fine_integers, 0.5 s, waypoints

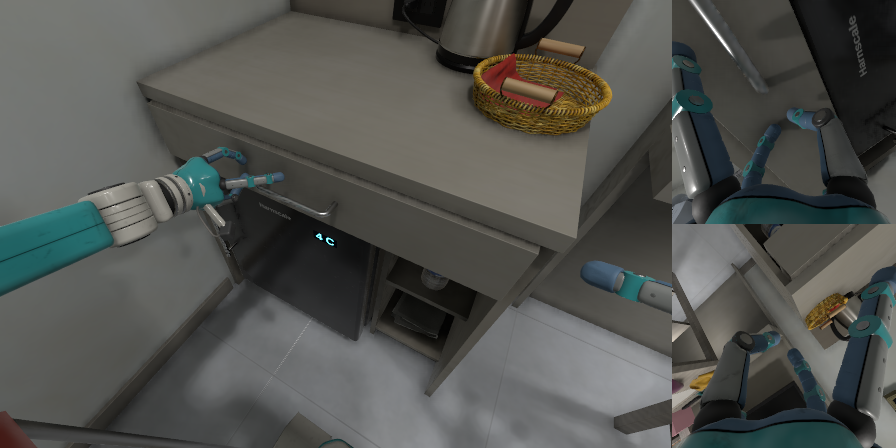R 345 -130 238, 77 18 -61, 59 15 79, 16, tips 0 -15 123, 96 0 109, 0 15 123, -96 0 108. L 440 420 43, 95 -1 -31, -30 -25 -92, 15, tips 0 14 123, 96 0 109, 0 -14 123, -96 0 109. Base. Head 31 49. Camera 143 41 408, 56 34 -75, 52 -85 0
34471,-13007,23778,14900,18982,9299,1645,0,-1492,12327,9551,0,10925,0,1493,12334,-9645,0,10832,44003,41981,4250,-16522,12821,-12068,1458,0,1396,12341,9598,0,10851,0,-1403,12339,-9597,0,10852,0,0,0,5480,8490

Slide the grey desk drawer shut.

34486,-13003,23773,14903,18986,9295,1638,0,-1526,12306,9668,0,10856,0,1491,12262,-9662,0,10867,45131,41944,4245,-16530,12831,-12062,1812,0,1365,12364,9606,0,10842,0,-1735,12458,-9605,0,10844,13,1,0,5460,8463
